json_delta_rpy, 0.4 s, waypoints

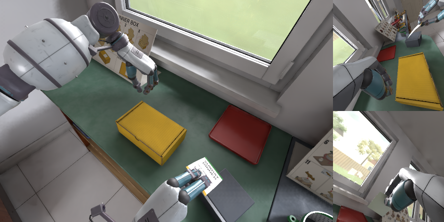R 700 -74 960, 80 -44 -41, 33 -25 91, 0, tips 22 47 152, 30 65 154, 6 64 154. L 946 215 935, 0 0 -100, -28 96 0, 4, tips 22 -46 154, 30 -70 154, 6 -70 154. Base. Camera 553 -39 1347, 61 23 -76, 41 -91 6

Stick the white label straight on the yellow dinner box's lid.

{"right": {"position": {"x": 48.2, "y": 86.1, "z": -9.7}, "rotation": {"roll": 1.1, "pitch": -9.1, "yaw": 6.8}, "thumb": {"thumb_x": 0.1, "thumb_y": 6.3, "thumb_z": -1.9}, "index": {"index_x": -0.2, "index_y": -2.8, "index_z": -1.3}, "middle": {"middle_x": -0.5, "middle_y": -2.3, "middle_z": -1.4}}, "left": {"position": {"x": -0.1, "y": -0.2, "z": -0.3}, "thumb": {"thumb_x": 0.1, "thumb_y": 0.0, "thumb_z": 0.0}, "index": {"index_x": 0.1, "index_y": -0.1, "index_z": -0.2}, "middle": {"middle_x": 0.0, "middle_y": -0.1, "middle_z": 0.0}}, "base": {"forward": 0.0, "left": -0.1, "turn_left": 0.0}}
